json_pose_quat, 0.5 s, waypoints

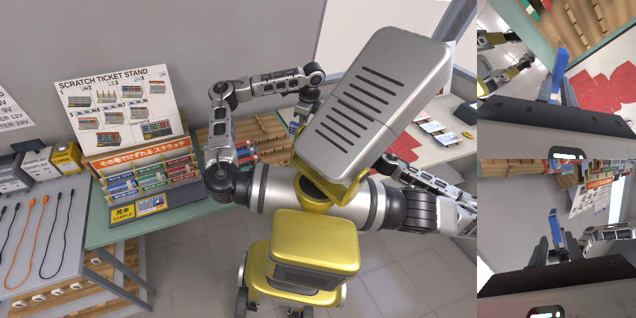R 383 -80 234, 37 93 0, -93 37 0, 34. L 422 15 265, 0 -1 -100, 93 -37 1, 17. Base. Camera -286 97 852, 64 16 -75, 20 -98 -3
{"right": {"position": [0.383, -0.080, 0.234], "rotation": [0.585, -0.399, 0.586, 0.395], "gripper": 0.034}, "left": {"position": [0.422, 0.015, 0.265], "rotation": [0.006, 0.828, 0.561, -0.002], "gripper": 0.017}, "base": [0.000, 0.000, 0.000]}

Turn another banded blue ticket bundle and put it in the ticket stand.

{"right": {"position": [0.371, -0.122, 0.242], "rotation": [0.585, -0.396, 0.586, 0.398], "gripper": 0.042}, "left": {"position": [0.408, 0.055, 0.262], "rotation": [0.005, 0.813, 0.583, 0.000], "gripper": 0.000}}
